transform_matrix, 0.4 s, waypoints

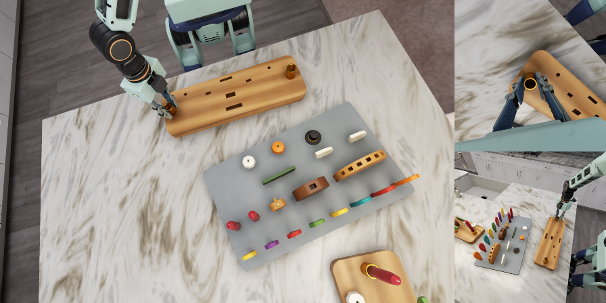R 408 -153 66, 0 0 -100, -85 53 0, 29. Camera 811 76 700, -33 -11 -94, 16 97 -17
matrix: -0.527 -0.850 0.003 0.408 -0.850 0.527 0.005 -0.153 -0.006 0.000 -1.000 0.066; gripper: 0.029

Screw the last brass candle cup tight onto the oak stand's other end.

matrix: -0.988 -0.157 -0.003 0.408 -0.157 0.988 0.005 -0.154 0.002 0.005 -1.000 0.066; gripper: 0.023
